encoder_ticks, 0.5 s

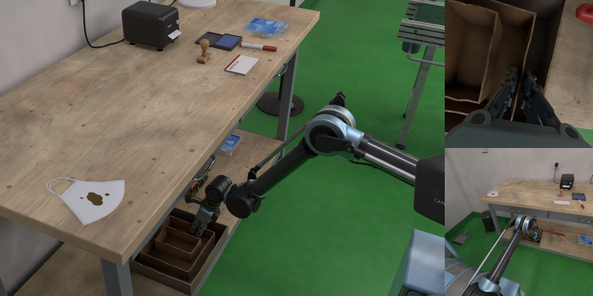R joints -84 81 147 1 71 -6, 346 910 40, 0 33 -94, 100 -1 0, 14. Camera -763 350 1345, 74 31 -59, 41 -91 3
1098,2968,3722,2065,2851,1980,14

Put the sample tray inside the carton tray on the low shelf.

1098,2926,3719,2065,2851,1980,14
